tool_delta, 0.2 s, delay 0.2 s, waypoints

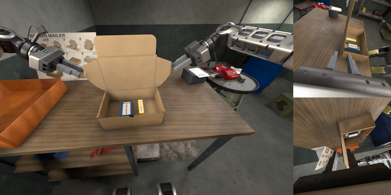R 130 191 420, -81 57 -10, 12 0 -99, 29. L -281 190 372, 81 58 10, 12 0 -99, 29. Base. Head -5 42. Camera 375, 0 67 74, 100 0 0

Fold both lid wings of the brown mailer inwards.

R481499525500500500471 L519500525500500500471 B500500500 E500500
